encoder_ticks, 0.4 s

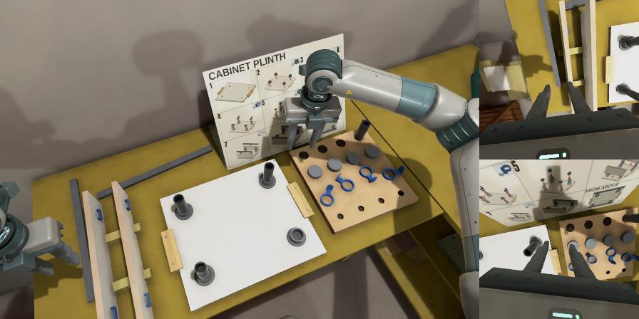R joints 94 39 -79 96 -86 102 -102, 630 -220 146, 1 1 -100, -34 -94 -1, 52. L joints 131 63 -124 108 107 -88 39, 532 422 169, 0 0 -100, 0 -100 0, 44. Torso joints 605. Base. Camera 245 114 817, 50 -19 -84, -37 -93 -1
3112,2490,1153,3143,1067,3212,885,52,3542,2768,636,3277,3270,1046,2493,44,605,0,0,2048

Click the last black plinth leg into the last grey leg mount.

3106,2599,1162,3098,1050,3227,729,52,3542,2768,636,3277,3269,1046,2494,44,605,0,0,2048
